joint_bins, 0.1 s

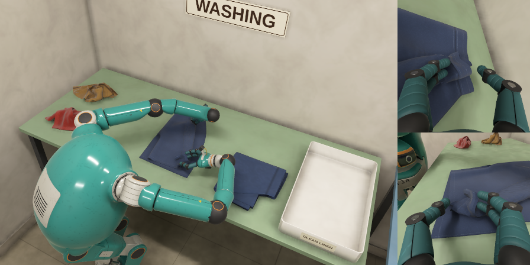R joints 86 70 -54 97 148 -72 6, 444 -79 53, -43 82 -37, 89 46 -1, 50, tips 0 -35 146, 12 33 147, -12 33 147. L joints 132 16 -126 32 -92 97 64, 708 185 53, 19 81 -56, 83 17 53, 53, tips 0 34 146, 12 -33 146, -12 -39 146. Torso joints 316. Base. Camera -259 -1078 1297, 46 59 -66, 81 -59 3

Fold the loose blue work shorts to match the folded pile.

130 131 129 128 127 125 129 102 128 128 128 128 128 128 128 128 128 131 129 130 131 129 128 129 103 128 128 128 128 128 128 128 129 128 128 128 128 128
